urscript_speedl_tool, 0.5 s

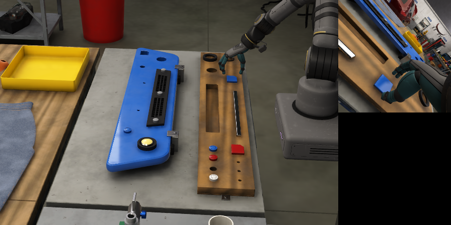R 253 933 1918, 0 100 0, -100 0 6, 51, tips 13 7 104, 18 71 106, 3 71 105. Base. Camera 969, 1 50 86, 100 -2 0

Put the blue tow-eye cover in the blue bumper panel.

speedl(in_tool([0.008, 0.000, 0.035, 0.00, 0.00, 0.00]), a=5)
rq_move(94)
set_thumb([0.000, 0.000, 0.000])
set_index([0.000, 0.000, 0.000])
set_middle([0.000, 0.000, 0.000])
set_base([0.000, 0.000, 0.000])
